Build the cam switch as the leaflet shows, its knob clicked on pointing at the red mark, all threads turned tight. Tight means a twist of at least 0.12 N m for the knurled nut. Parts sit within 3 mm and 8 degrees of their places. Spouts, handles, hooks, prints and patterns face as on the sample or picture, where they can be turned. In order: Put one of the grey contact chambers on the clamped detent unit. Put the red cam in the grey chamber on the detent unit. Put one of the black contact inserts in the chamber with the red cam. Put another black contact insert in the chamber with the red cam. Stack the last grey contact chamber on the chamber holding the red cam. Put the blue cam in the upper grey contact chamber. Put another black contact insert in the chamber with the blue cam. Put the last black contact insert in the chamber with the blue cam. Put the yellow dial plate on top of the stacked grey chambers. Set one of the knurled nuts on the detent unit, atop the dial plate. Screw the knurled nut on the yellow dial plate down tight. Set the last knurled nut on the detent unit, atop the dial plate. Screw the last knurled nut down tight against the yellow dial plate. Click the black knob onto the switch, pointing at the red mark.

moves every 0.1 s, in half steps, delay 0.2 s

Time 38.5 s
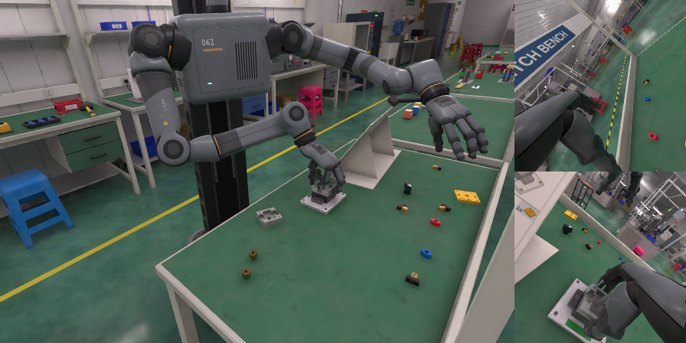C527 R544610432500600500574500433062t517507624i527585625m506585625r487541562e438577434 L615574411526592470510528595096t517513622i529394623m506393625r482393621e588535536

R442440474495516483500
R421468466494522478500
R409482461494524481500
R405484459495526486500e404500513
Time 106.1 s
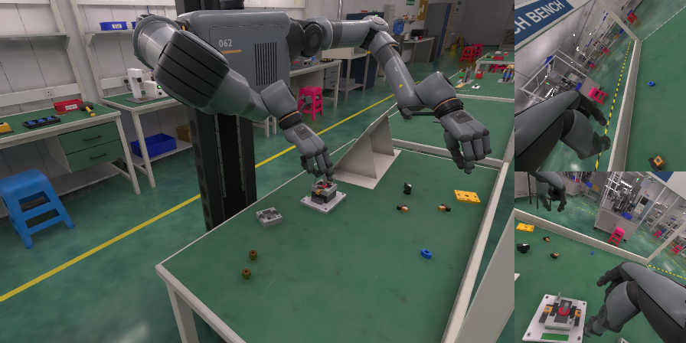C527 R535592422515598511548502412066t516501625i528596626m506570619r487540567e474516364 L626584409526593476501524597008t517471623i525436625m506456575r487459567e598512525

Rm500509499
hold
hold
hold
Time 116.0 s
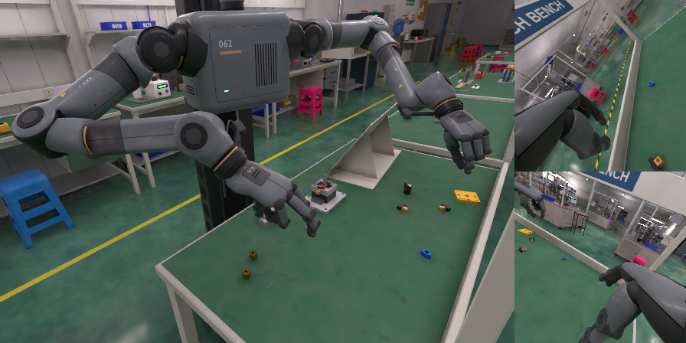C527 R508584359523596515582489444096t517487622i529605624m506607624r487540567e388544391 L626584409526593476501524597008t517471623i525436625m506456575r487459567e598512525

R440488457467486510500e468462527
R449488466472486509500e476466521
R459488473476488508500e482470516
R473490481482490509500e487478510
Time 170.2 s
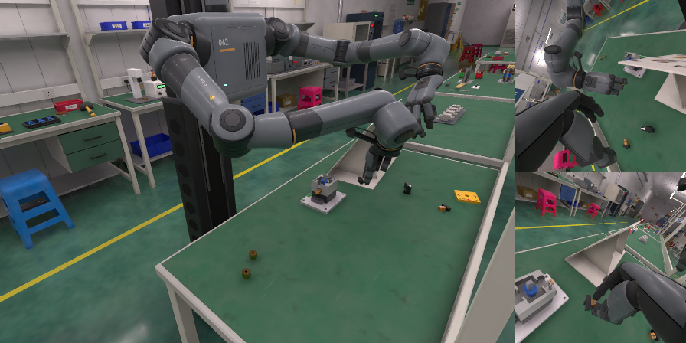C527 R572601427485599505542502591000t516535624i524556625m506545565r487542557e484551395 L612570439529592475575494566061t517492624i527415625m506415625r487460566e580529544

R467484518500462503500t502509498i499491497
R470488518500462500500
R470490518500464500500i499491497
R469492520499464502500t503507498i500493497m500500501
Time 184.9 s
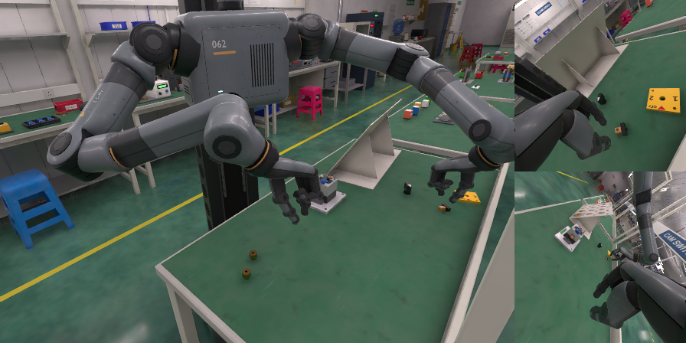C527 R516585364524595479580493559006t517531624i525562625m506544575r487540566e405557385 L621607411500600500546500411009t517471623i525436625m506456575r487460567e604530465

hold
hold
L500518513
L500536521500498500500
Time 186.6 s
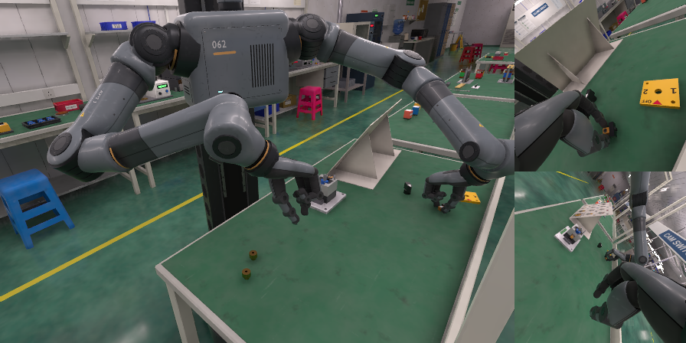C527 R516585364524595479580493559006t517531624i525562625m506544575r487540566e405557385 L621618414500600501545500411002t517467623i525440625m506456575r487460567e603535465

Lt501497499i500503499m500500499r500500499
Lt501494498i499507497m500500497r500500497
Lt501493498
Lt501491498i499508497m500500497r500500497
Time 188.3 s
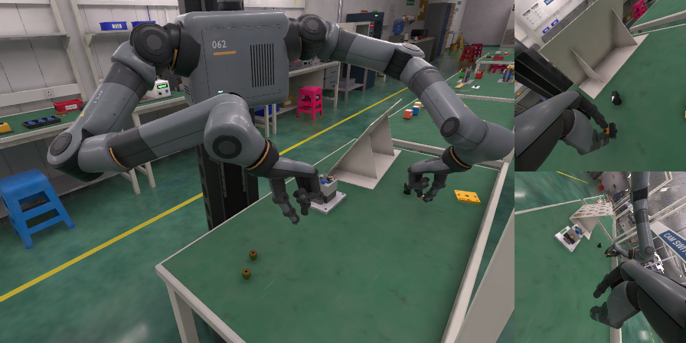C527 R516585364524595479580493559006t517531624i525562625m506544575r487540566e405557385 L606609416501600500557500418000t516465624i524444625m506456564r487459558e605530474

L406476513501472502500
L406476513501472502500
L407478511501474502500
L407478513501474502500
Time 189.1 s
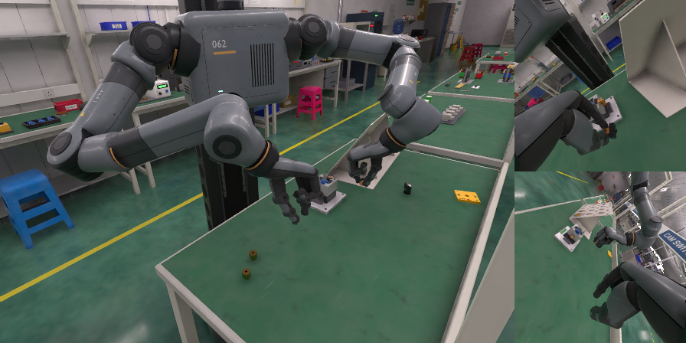C527 R516585364524595479580493559006t517531624i525562625m506544575r487540566e405557385 L565599422500600501585500447000t516465624i524444625m506455564r487458557e607525485

L416486512500476500500e499502504
L428494511498480501500
L454512506499488503500
L482526502
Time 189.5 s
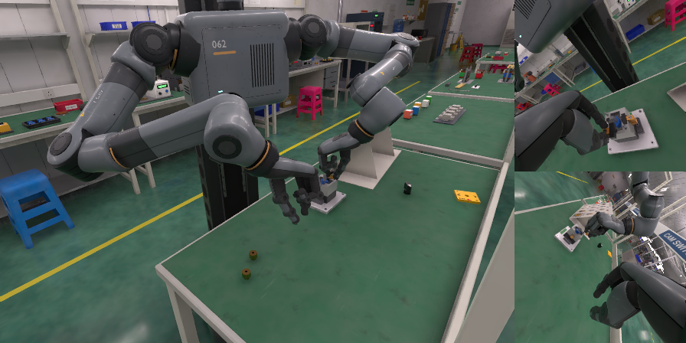C527 R516585364524595479580493559006t517531624i525562625m506544575r487540566e405557385 L545595424500600501593500465000t516465624i524444625m506455564r487458557e607525487

L496522499
hold
hold
hold
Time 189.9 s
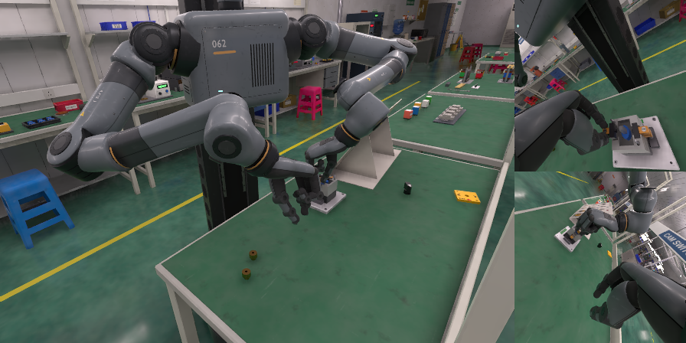C527 R516585364524595479580493559006t517531624i525562625m506544575r487540566e405557385 L539599425499600501595501470000t516465624i524444625m506455564r487458557e606528486

L500500500
L499504498t503492498r500499500
L497506497
L495506497
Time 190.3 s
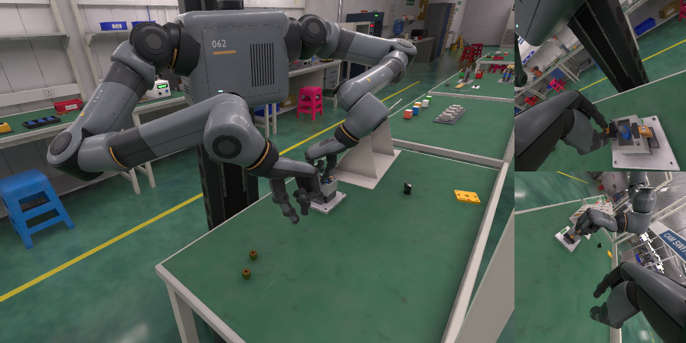C527 R516585364524595479580493559006t517531624i525562625m506544575r487540566e405557385 L539599425499600500595501470000t516465624i524444625m506455564r487458557e606528486

L497506499
L500506500
hold
hold
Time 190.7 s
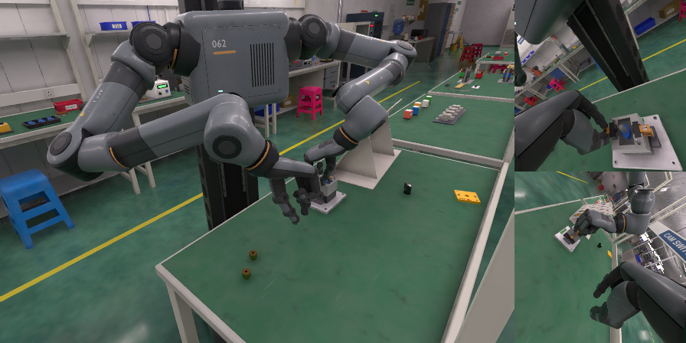C527 R516585364524595479580493559006t517531624i525562625m506544575r487540566e405557385 L538600425499600501595501469000t517465624i524444625m506455564r486457557e606530486

L500500500
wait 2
L500504500
L500510500
L500512500
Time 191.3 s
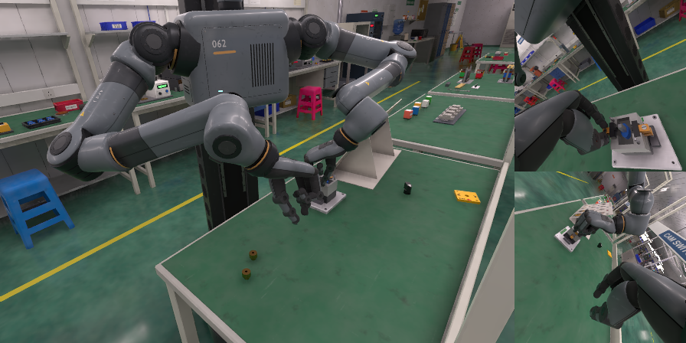C527 R516585364524595479580493559006t517531624i525562625m506544575r487540566e405557385 L538601425499600500595501469000t517465624i524444625m506455564r486457557e605530486

L500512500
L498510501
hold
hold
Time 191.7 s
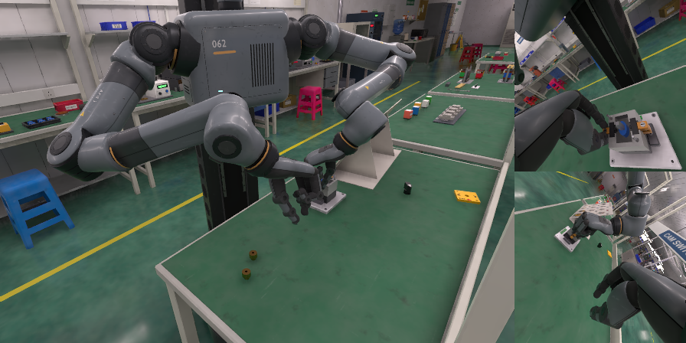C527 R516585364524595479580493559006t517531624i525562625m506544575r487540566e405557385 L538603425499600501595501469000t516465624i524444625m506455564r486457557e605531486

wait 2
Lt501496499i499504499
Lt499500500i500501500
L500498500t500501500i500499500
Lt500502500i500499500
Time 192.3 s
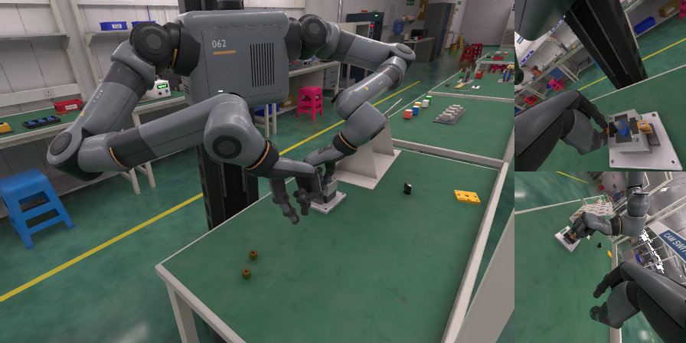C527 R516585364524595479580493559006t517531624i525562625m506544575r487540566e405557385 L538604425499600501595501469000t516465624i524443625m506455564r486457557e605532485

Lt501502500i500498500
Lt501503500i500497500
Lt501504500
Lt501504500
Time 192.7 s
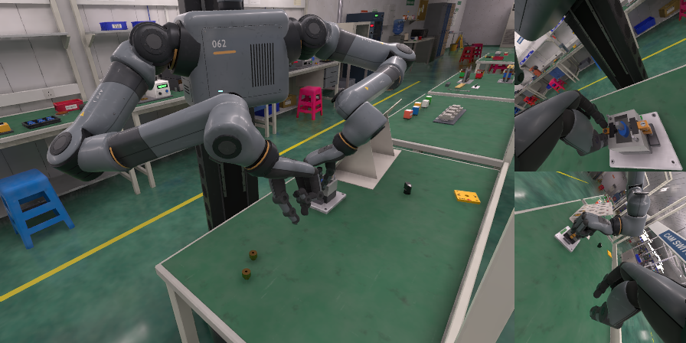C527 R516585364524595479580493559006t517531624i525562625m506544575r487540566e405557385 L538604425499600501595501469002t516467624i524442625m506455564r486457557e605532485

R500496500 L500496500t501504500
R500478500500502500500 L496480493
R502458499503506501500 L491462484500498500500t501503500
R504440499507516502500 L502446474496486501500t500499500i500499500m500501503r500501502
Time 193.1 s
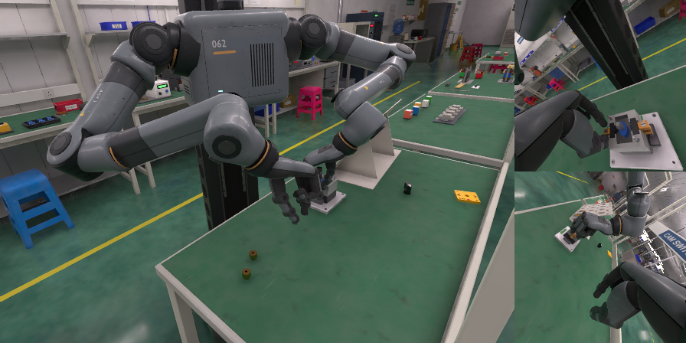C527 R516585364524595479580493559006t517531624i525562625m506544575r487540566e405557385 L538603424499600500595501469006t516470623i525439625m506455564r486457557e605532485

R506432498509524501500 L519436467492474502500m500501506r500501505
R508430498509530501500 L529438466490466501500t500498500m500502507r500501505
R508432499511530501500 L531446467490464501500m500500507r500501506
R510432497511530501500 L531448467492466502500t500499500m500500505r500501505
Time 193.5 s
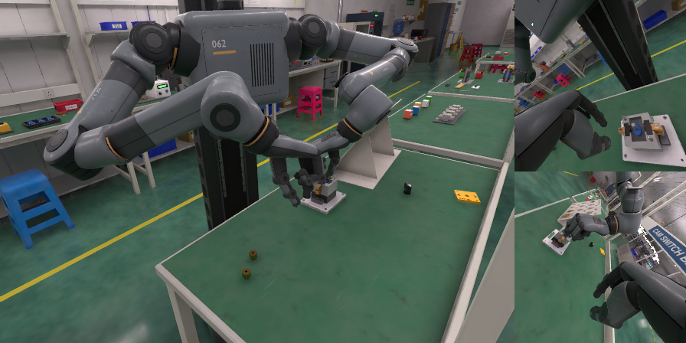C527 R517573364521596480586491550006t517531624i525562625m506544575r487540566e406554382 L539592419499600497598501479007t517471623i525439625m506456566r487458559e606526486

R507434496511530501500 L533448466495466504500r500501504
R507438496510528499500 L533448464495464504500m500500502
R506446498510524497500 L533446464494464502500
R504458499506518498500 L533446466494464502500
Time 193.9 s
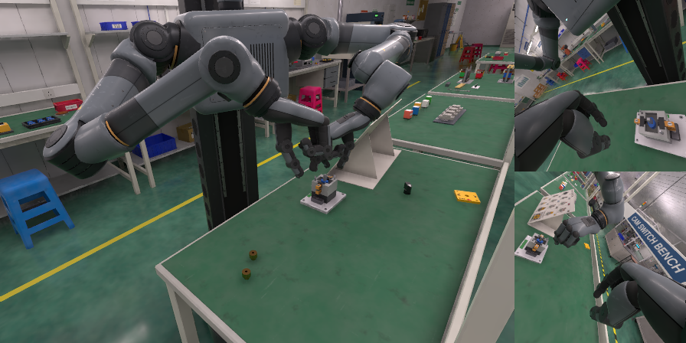C527 R519558363516597484596489527006t517531624i525562625m506544575r487540566e410552378 L546580411499600491600502506006t517470623i525438625m506456574r487459566e607516493

R504470499504514499500 L533446466494464502500e493448517
R502484499 L533446464494466502500
R500496500502502499500 L533446464494466502500
L533448464496464501500
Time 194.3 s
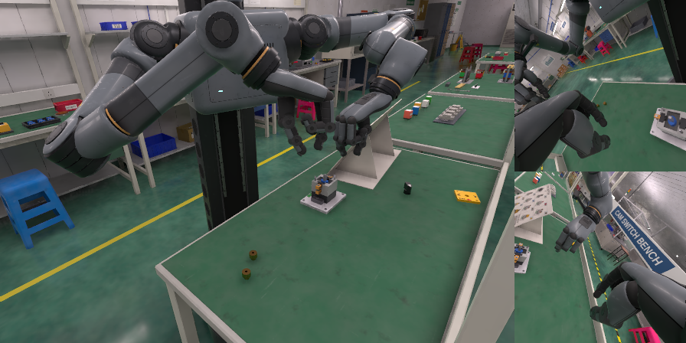C527 R520548363515598487598486512006t517531624i525562625m506544575r487540566e413549375 L553568404500599487594504533005t517469623i525438625m506456575r487460566e606505497

L531448465498464501500
L529450467498468501500
L526456471498472501500
L520466477498476501500
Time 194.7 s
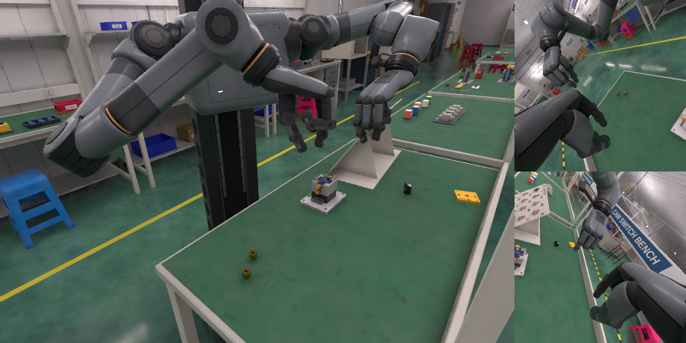C527 R520548363515598487598486511006t517531624i525562625m506544575r487540566e413549374 L560556396503599484582507557005t517469623i525438625m506456575r487460566e605498499

L514476485498484501500
L508488493498492501500
L503496497
L500500500
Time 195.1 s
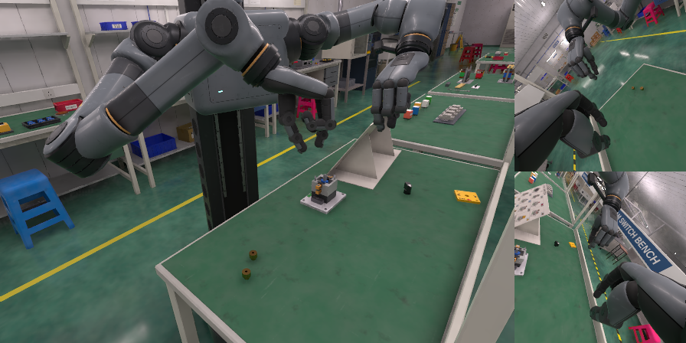C527 R520548363515598487598486511006t517531624i525562625m506544575r487540566e413549375 L565548391505599484571508570005t517469623i525438625m506456575r487460566e604496499

hold
hold
B500500504
B499500510
B498500519
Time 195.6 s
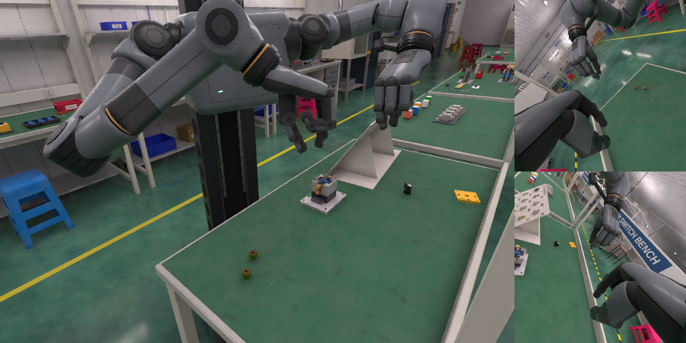C527 R520548363515598487598486511006t517531624i525562625m506544575r487540566e413549375 L565547390505598483570508571005t517469623i525438625m506456575r487460566e604496500

B498500527
B498500534
R502500501 L501500502 B497500540
B496500546
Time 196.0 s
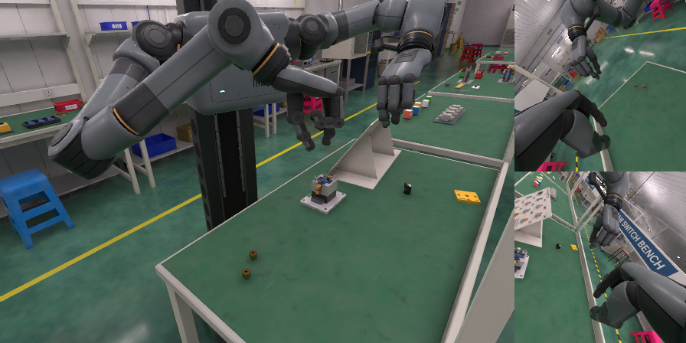C527 R524548365516598488598486515006t517531624i525562625m506544575r487540566e418549372 L568548394506598484567508574005t517469623i525438625m506456575r487460566e602496506

L500500502 B496500552
R500498502 B496500557
B495500562
B494500567
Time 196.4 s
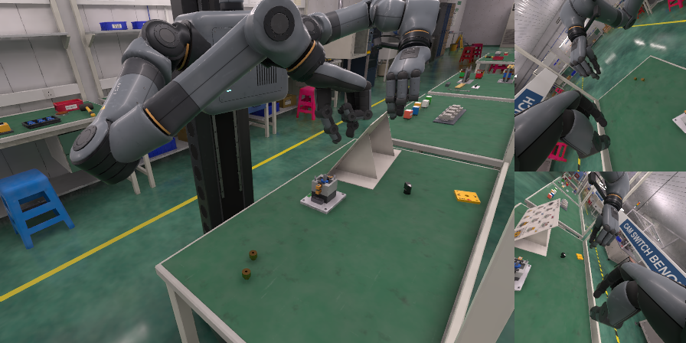C527 R539548375517598491595486529006t517531624i525562625m506544575r487540566e432549366 L578548410508598485555508583005t517469623i525438625m506456575r487460566e596496525

R500500502 L500498502 B494500572
B494500576
B494500579
B494499581
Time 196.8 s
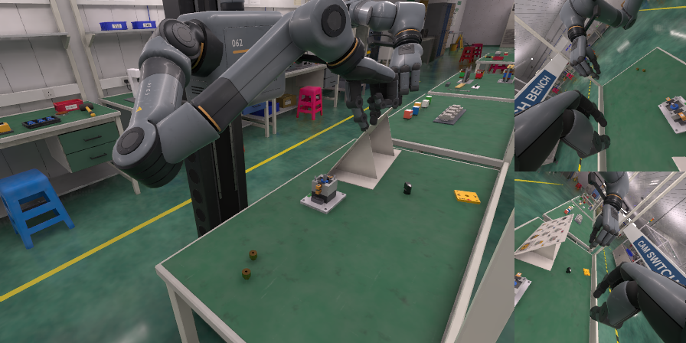C527 R557548391519598494587486547006t517531624i525562625m506544575r487540566e454549362 L588548434511598487538508592005t517469623i525438625m506456575r487460566e582496550

B493499583
B493499584
B493499584
R500498500500498500500 B494499583
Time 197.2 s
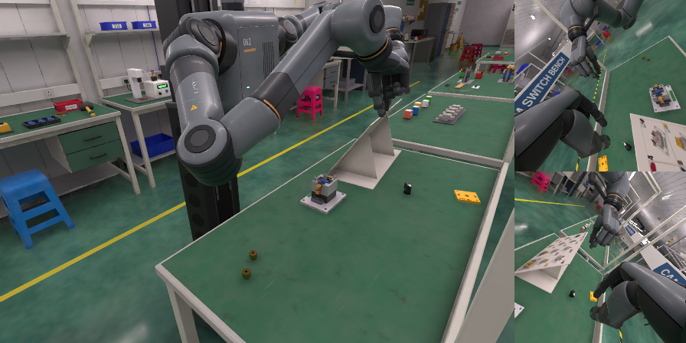C527 R573548416520598499573486567006t517531624i525562625m506544575r487540566e481549362 L593548465514599490514508599005t517469623i525438625m506456575r487460566e559496576

R500500500 B494499582
B494499580
B493499578
B494499575
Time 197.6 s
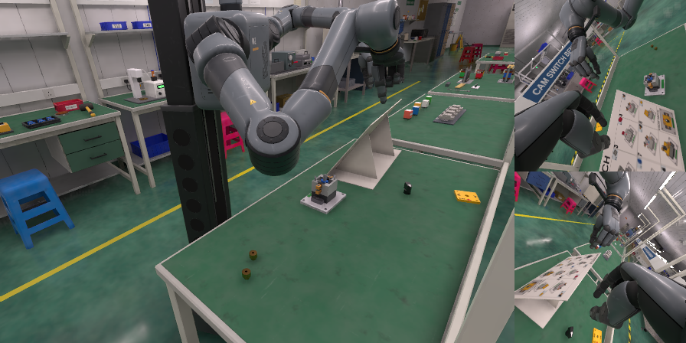C527 R583547441519598503556486582006t517531624i525562625m506544575r487540566e508549369 L591547493516598493492509599005t517469623i525438625m506456575r487460566e530496596

B494499571
B495500567
R500500497 B495500561
B496500557
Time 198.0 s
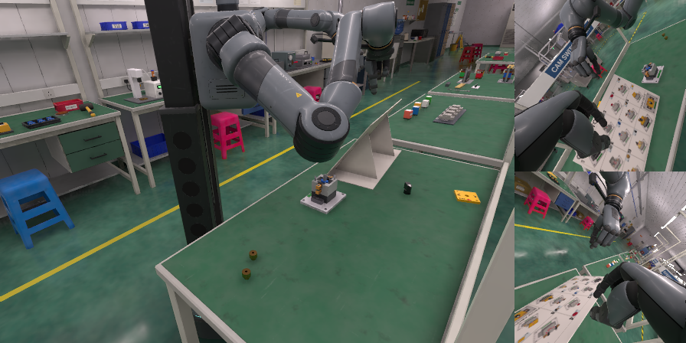C527 R586548472518598508532486594006t517531624i525562625m506544575r487540566e530549381 L581547525517598497466509594005t517469623i525438625m506456575r487460566e499496607

B496500551
B496500545
B497500538
L501500497 B498500532
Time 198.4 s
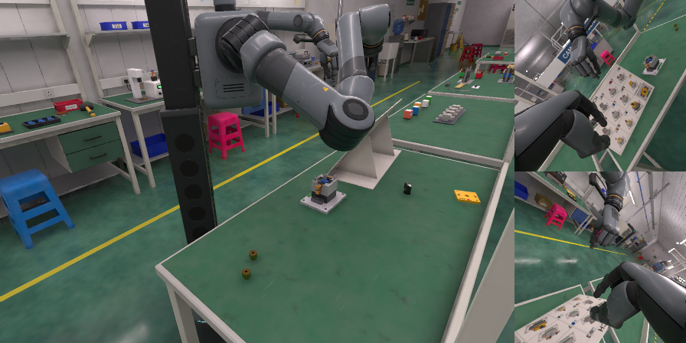C527 R584548491516598511517486598006t517531624i525562625m506544575r487540566e544549394 L571547542517598500452509587005t517469623i525438625m506456575r487460566e474496611

R501500497500502500500 B498500525
B498500518
R501500497 L501500497 B499500510
hold
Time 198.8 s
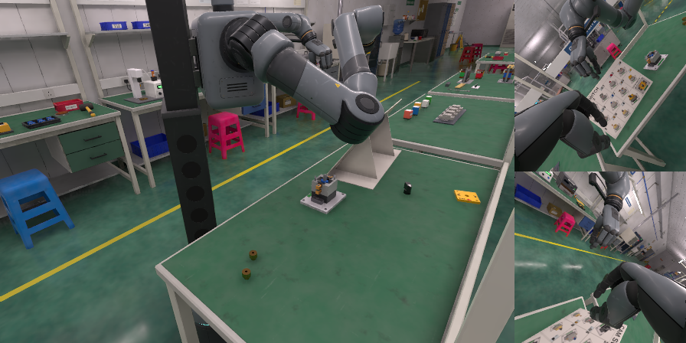C527 R581548505515598513506486599006t517531624i525562625m506544575r487540566e552549402 L562548554517598502442509581005t517469623i525438625m506456575r487460566e460496611

hold
B500500500
E492500
E472500
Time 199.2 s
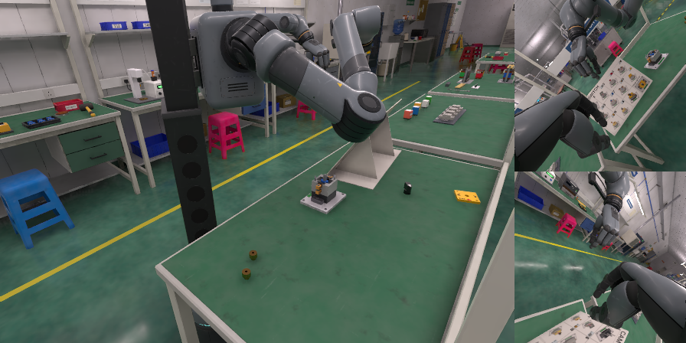C527 R580548507515598513504486599006t517531624i525562625m506544575r487540566e553549403 L560548556517598502440508580005t517469623i525438625m506456575r487460566e458496611

E444500
E414500
E387500
E364500
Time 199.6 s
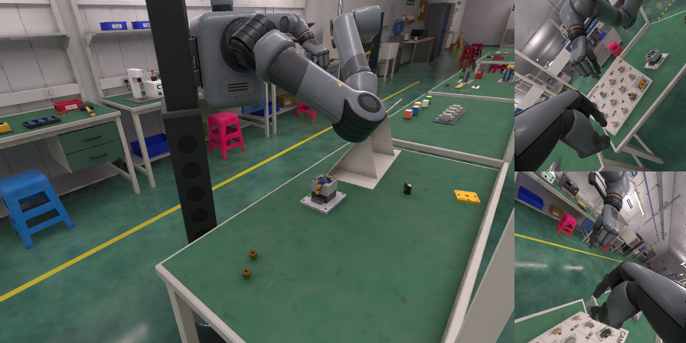C527 R580548507515598513504486599006t517531624i525562625m506544575r487540566e553549403 L560548556517598502440508580005t517469623i525438625m506456575r487460566e458496611

E348500
E339500
E338500
E345500
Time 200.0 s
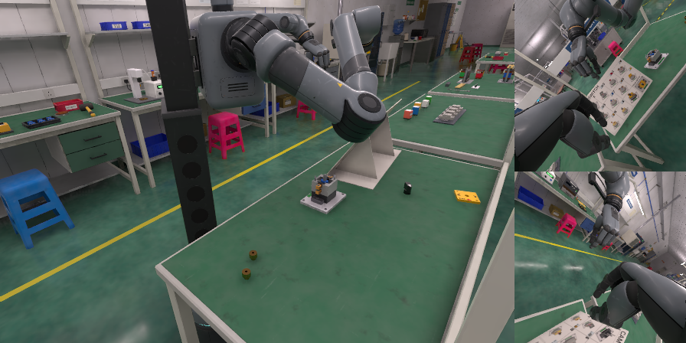C527 R580548507515598513504486599006t517531624i525562625m506544575r487540566e553549403 L560548556517598502440508580005t517469623i525438625m506456575r487460566e458496611

E359500
E381500
E408500
E440500
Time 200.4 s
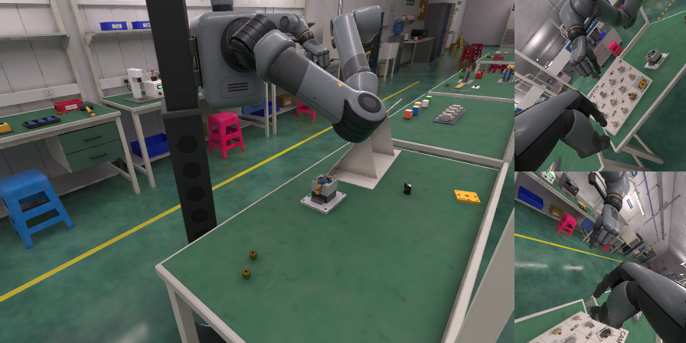C527 R580548507515598513504486599006t517531624i525562625m506544575r487540566e553549403 L560548556517598502440508580005t517469623i525438625m506456575r487460566e458496611

hold
hold
hold
hold
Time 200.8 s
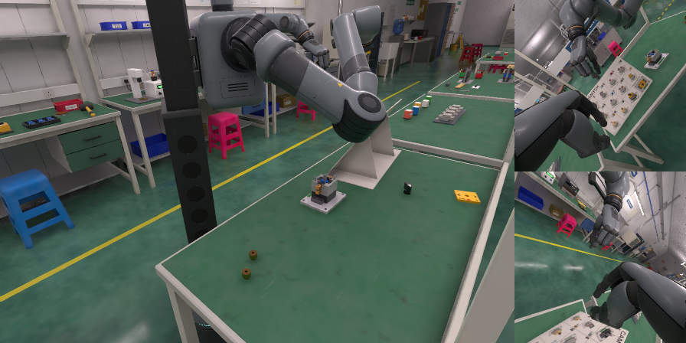C527 R580548507515598513504486599006t517531624i525562625m506544575r487540566e553549403 L560548556517598502440508580005t517469623i525438625m506456575r487460566e458496611

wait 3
Rt499499500i500502500
Rt499490501i501513502
Rt499475502i502528502
Rt500463499i503536499
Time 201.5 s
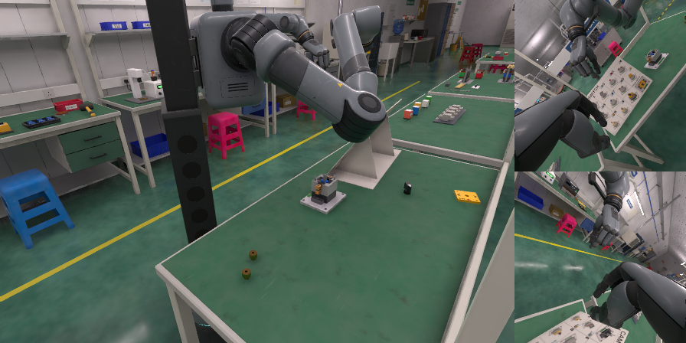C527 R580548507515598513504486599007t517530624i525563625m506544575r487540566e553549403 L560548556517598502440508580005t517469623i525438625m506456575r487460566e458496611

Rt501466497i503530496
Rt501478496
hold
hold
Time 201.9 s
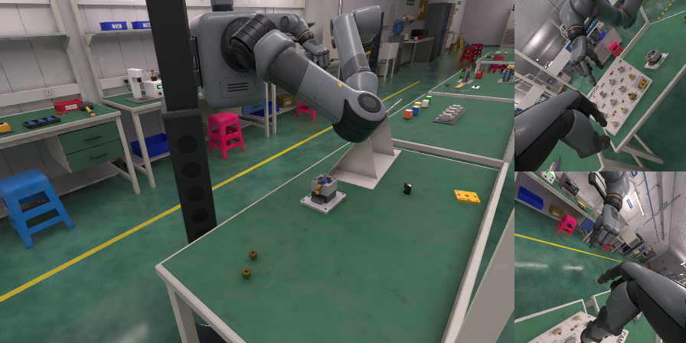C527 R580548507515598513504486599057t516497624i528598626m506544575r487540566e553549403 L560548556517598502440508580005t517469623i525438625m506456575r487460566e458496611

Ri500501500
hold
R506504491501502497500t500505501i499489501
R520514475502504496500t500511502i499484501
R535524459503506493500i499486499
